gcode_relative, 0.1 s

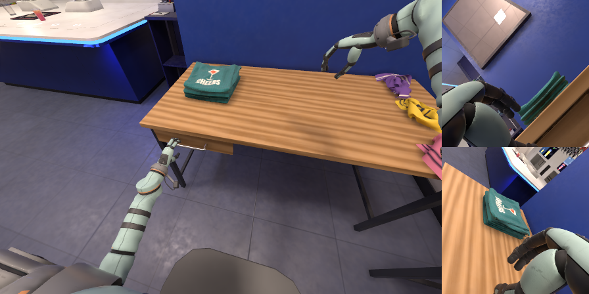R 694 -173 1115, 9 11 -99, 63 76 14, 29, tips 13 18 105, 18 60 105, 4 60 105. L 513 334 821, 85 -1 -52, -52 1 -85, 47, tips 13 -10 104, 18 -70 105, 4 -70 105. Base. Head 15 42. Camera 149 22 1343, 61 19 -77, 25 -97 -4

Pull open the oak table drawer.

T1 G91 G1 X0.2 Y-0.5 Z-0.2 A0.0 B0.0 C0.0 S28.7
T2 G91 G1 X5.8 Y-0.5 Z-12.7 A0.1 B-1.5 C0.0 S47.2
